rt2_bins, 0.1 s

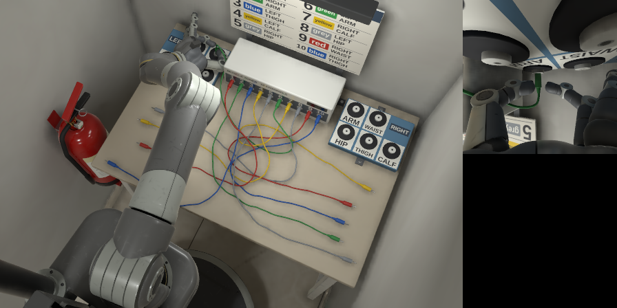R 800 282 54, 82 -22 -53, 31 95 8, 18, tips 0 -21 158, 30 123 159, 0 20 160, -30 124 157. Base. Camera 61 -271 1470, 29 21 -93, 52 -85 -3

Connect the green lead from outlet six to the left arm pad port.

0 128 128 128 128 128 128 223 128 128 128 128 128 128 128 128 128 128 128 128 128 128 128
